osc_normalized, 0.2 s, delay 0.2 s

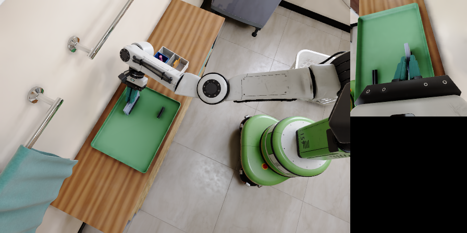R 990 -23 80, 22 60 -77, 94 -35 0, 11. Base. Camera 800 310 937, -2 -31 -95, -99 -10 6

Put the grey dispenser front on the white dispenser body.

[-0.006, -0.002, 0.131, 0.000, 0.000, 0.000, 0.83, 0.000, 0.000, 0.000]
